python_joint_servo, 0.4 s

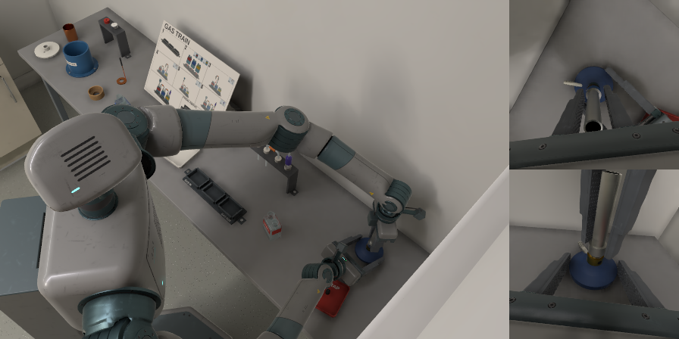R joints 29 0 -56 65 -23 -27 -127, 731 136 866, 80 42 -43, 46 -89 0, 89. L joints 71 16 -92 55 -101 73 -150, 737 137 916, 0 0 -100, -19 -98 0, 37. Torso joints 902. Base. Camera 251 -471 2207, 10 58 -81, 99 -16 1
right.servo_j([0.505, 0.001, -0.974, 1.135, -0.397, -0.476, -2.224])
right.gripper.move(0.089)
left.servo_j([1.239, 0.272, -1.608, 0.954, -1.768, 1.282, -2.616])
left.gripper.move(0.037)
torso.move(0.902)
base.move(0.000, 0.000, 0.000)

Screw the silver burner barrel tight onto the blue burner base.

right.servo_j([0.503, 0.000, -0.971, 1.133, -0.402, -0.472, -2.222])
right.gripper.move(0.079)
left.servo_j([1.221, 0.271, -1.573, 0.957, -1.806, 1.298, -2.237])
